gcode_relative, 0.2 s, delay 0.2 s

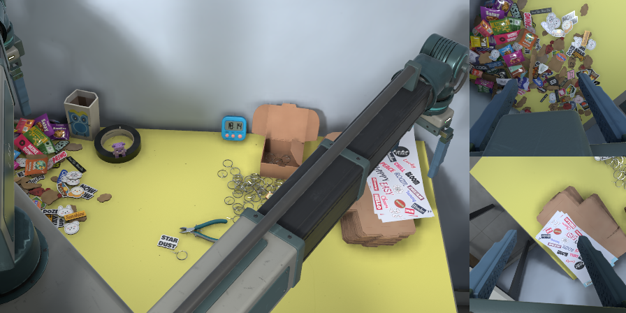R 771 -43 1038, 0 0 -100, 0 100 0, 80. L 297 597 1038, 0 0 -100, 0 -100 0, 80. Camera -84 -467 1996, 46 50 -73, 74 -67 1

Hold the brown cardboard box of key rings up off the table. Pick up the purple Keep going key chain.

T1 G91 G1 X-7.4 Y4.9 Z-1.0 A-0.1 B0.1 C5.0 S72.0
T2 G91 G1 X17.7 Y-14.3 Z0.0 A-0.7 B-0.7 C-2.0 S71.0
